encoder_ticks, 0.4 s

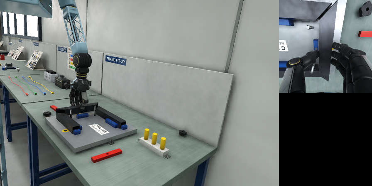R joints -77 81 -21 117 -51 -30 7, 312 357 98, -2 5 -100, -41 91 5, 34, tips 0 -29 175, 30 28 178, 0 28 178, -30 28 177. Torso joints 966. Camera 277 -772 481, 34 91 -24, 94 -32 10
1176,2964,1807,3384,1467,1710,2124,34,0,-29,175,30,28,178,0,28,178,-30,28,177,966

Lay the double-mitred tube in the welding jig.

1180,2993,1807,3366,1485,1699,2111,19,0,-4,165,30,14,173,0,13,174,-30,15,173,966
